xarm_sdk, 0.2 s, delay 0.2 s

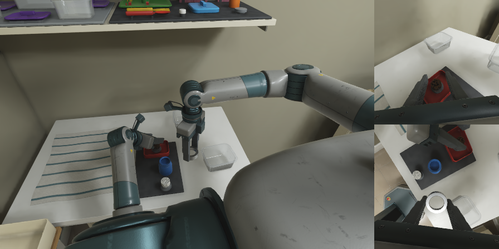R 555 47 163, 0 0 -100, 74 -67 0, 58. L 735 164 99, 59 -49 -64, -64 -77 0, 52. Camera 10 206 762, 75 -20 -63, -25 -97 1
right.set_servo_cartesian([554.9, 47.2, 163.1, -179.8, 0.2, 47.8])
right.set_gripper_position(386)
left.set_servo_cartesian([735.0, 164.3, 99.4, -179.8, -50.3, -40.1])
left.set_gripper_position(348)

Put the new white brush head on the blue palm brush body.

right.set_servo_cartesian([554.7, 47.3, 163.4, -179.9, 0.2, 47.8])
right.set_gripper_position(320)
left.set_servo_cartesian([644.9, 161.7, 114.6, -179.7, -51.3, -37.7])
